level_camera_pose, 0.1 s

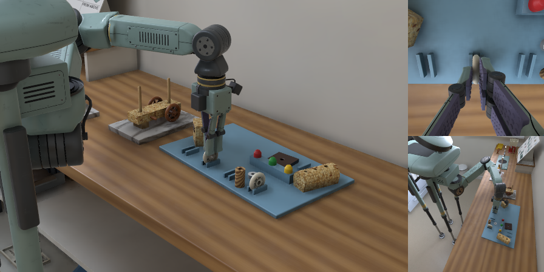R 19 573 1229, 0 100 0, 62 0 -78, 9. Base. Camera 632, 0 41 91, 100 -1 0
R505643557500600500562500422009 B500500500

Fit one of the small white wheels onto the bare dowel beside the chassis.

R505640557500600500562500422009
